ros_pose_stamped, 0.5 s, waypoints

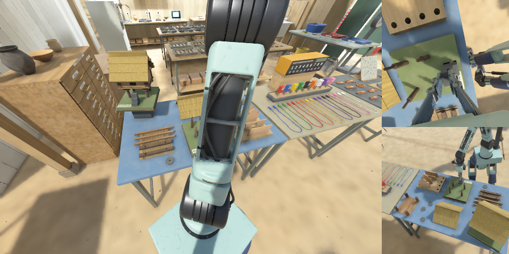R 292 -301 102, 0 -2 -100, -92 39 0, 17. Base. Head -39 47. Camera -17 85 652, 53 -43 -73, -63 -78 0
pose: {position: {x: 0.2925, y: -0.3010, z: 0.1016}, orientation: {x: 0.553, y: -0.833, z: 0.006, w: 0.005}}
gripper: {position: 0.0173}
base: {forward: 0.0000, left: 0.0000, turn_left: 0.000}
head: {pan: -0.676, tilt: 0.816}

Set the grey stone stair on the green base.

pose: {position: {x: 0.2873, y: -0.3026, z: 0.0930}, orientation: {x: 0.553, y: -0.833, z: -0.005, w: -0.001}}
gripper: {position: 0.0000}
